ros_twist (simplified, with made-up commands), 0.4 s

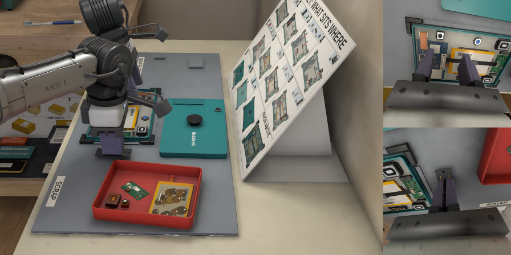R 592 -16 29, 0 0 -100, 15 -99 0, 3. L 576 173 58, 28 3 -96, 10 -99 -1, 46. Base. Camera 850 -690 518, -13 84 -53, 99 16 1

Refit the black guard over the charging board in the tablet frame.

right_twist: {linear: {x: -0.003, y: 0.026, z: 0.054}, angular: {x: 0.00, y: 0.00, z: 0.00}}
right_gripper: {position: 0.000}
left_twist: {linear: {x: 0.163, y: -0.071, z: 0.009}, angular: {x: 0.05, y: 0.17, z: -0.88}}
left_gripper: {position: 0.046}
cmd_vel: {linear: {x: 0.000, y: 0.000}, angular: {z: 0.000}}
